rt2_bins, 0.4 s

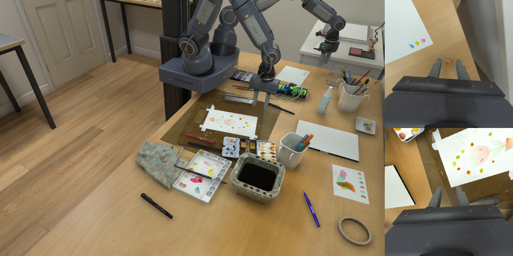R 417 -242 839, 0 0 -100, -100 0 0, 36. L 589 439 804, 0 0 -100, 52 85 0, 36. Base. Camera 610 -1171 1438, -38 67 -63, 87 50 1

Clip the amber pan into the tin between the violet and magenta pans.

0 128 128 128 128 128 128 172 147 115 116 127 129 127 172 128 128 128
